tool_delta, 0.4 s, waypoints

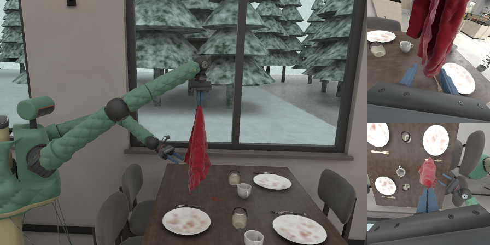R 90 247 1551, -1 100 0, -97 -1 -25, 2. L -20 609 1620, 81 37 -45, -48 0 -88, 55. Camera 843, 0 23 97, 100 -1 0

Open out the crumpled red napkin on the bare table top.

R499500500500500500501 L507499522500500500500
